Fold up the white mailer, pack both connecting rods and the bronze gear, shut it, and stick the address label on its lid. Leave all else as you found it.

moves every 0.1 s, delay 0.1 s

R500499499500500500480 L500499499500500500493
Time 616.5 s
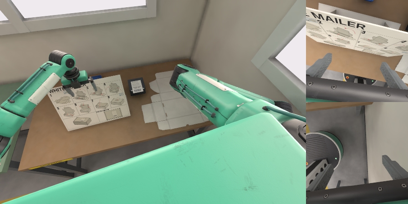C557 R613665309500600500595500532110e528599342 L403648362500600500595500532110e370602275

R486507503497496505500 L504504495500498500500
R465518510491489513460 L509512488501495499490
R448527516486483519470 L513519483501493499500
R438532520483479523481 L516524480501492499490
R444530524481476523500 L518526478501491498500
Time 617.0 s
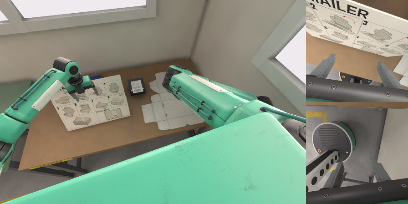C557 R596674314480596482584526547051e521599339 L408655357501600501592499540085e370606272

R458523527480474520500 L519526478501490498491
R471516530480471517500 L519525478501490498500
R479512533481469514500 L519525478501491498490
R486506538483467509500 L519526478501491498500
R493500543485465504500 L518526478501490498490
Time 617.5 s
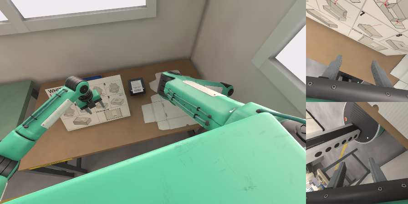C557 R576685331475571434537569562050e515602335 L418670346504600503583494556065e372616262

R499495548488464500500 L518525478501490499500
R502493551490463498500 L518526478501491499495e505514485
R504490556492463494500 L517523481502492498500
R507487561495463490500 L513518484501493499500
R508484564497462488500 L509511489500496499500
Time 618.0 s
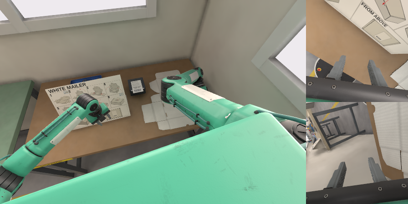C557 R576681361532554422498583556050e518607333 L427684335506600507571491569050e374625252

R508481565499462487500 L504504495
R506480563500464485500
R503480562500464484500
R503481558499464483500
R502482554497464482500
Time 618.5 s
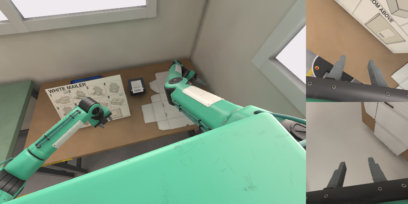C557 R579671397587534464485587547050e523610333 L429686333507600507570491571050e376627250

R503487547495465482500
R504492541492466481500
R506498534488468480500
R508502529485469479500
R508504525483471478500
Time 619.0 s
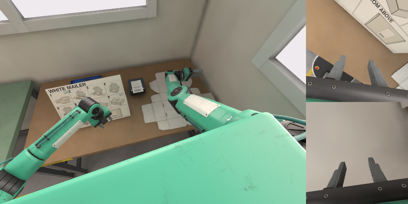C557 R579667421597498524496597524050e529619329 L429686333507600507570491571050e376627250

R506504522482473478500
R500503521480474478500
R492501521479474478500
R481498521479473478500
R469496520479473478500
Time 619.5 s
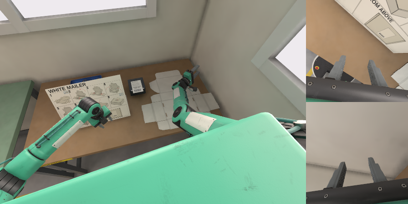C557 R577670434567481572533594494050e533633315 L429686333507600506570491571050e375627250

R455496516479472479500
R444496511479472481500
R437497504480472482500
R433498497480471482500
R436501489479472482500
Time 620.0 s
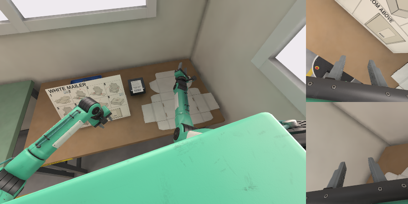C557 R547670440515500599570570489050e534644298 L429686333507600506570491571050e376627250

R441503483478473481500
R451506479476474481500
R463510476475475481500
R476512474473477481500
R486512475471479481500
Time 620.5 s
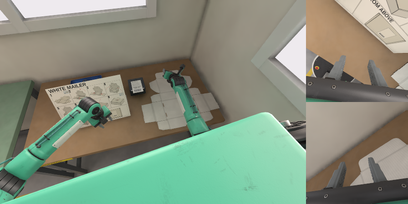C557 R520675430476546586592538505050e555649292 L429686333507600506570491571050e375627251

R488507477471479482500
R485501479470478483500
R473496480472476484500
R458491478474473485500
R451495471477470485500
